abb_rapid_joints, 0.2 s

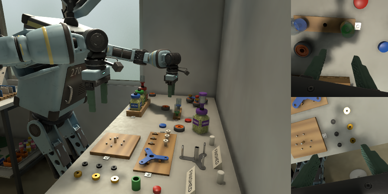R joints 126 77 -99 118 -82 96 -139, 388 -392 265, -1 1 -100, 0 -100 -1, 80. L joints 90 33 -72 80 75 -95 35, 561 215 145, -1 -1 -100, -15 -99 1, 50. Torso joints 472. Base. Camera 706 -1026 494, -23 93 -28, 97 24 0
T_ROB_R: MoveAbsJ [125.9,77.1,-99.3,117.7,-81.9,95.5,-139.2], vmax, fine, tool0;
T_ROB_R: g_MoveTo 80.0;
T_ROB_L: MoveAbsJ [90.3,33.0,-72.0,79.8,75.1,-95.5,35.0], vmax, fine, tool0;
T_ROB_L: g_MoveTo 49.7;
Set_torso [472.0];
Set_base [0.0,0.0,0.0];

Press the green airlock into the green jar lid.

T_ROB_L: MoveAbsJ [90.5,29.6,-72.5,74.8,73.7,-94.3,34.0], vmax, fine, tool0;
Set_base [0.2,0.1,0.0];
